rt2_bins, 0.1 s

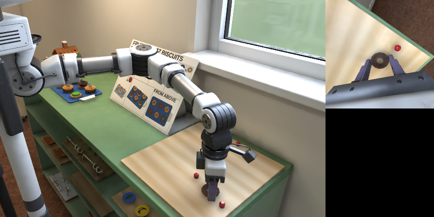R 434 -539 23, 1 0 -100, -83 -56 -1, 50. Camera -80 -787 560, 69 56 -46, 64 -77 0

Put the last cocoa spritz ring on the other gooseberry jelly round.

0 128 128 128 128 128 128 145
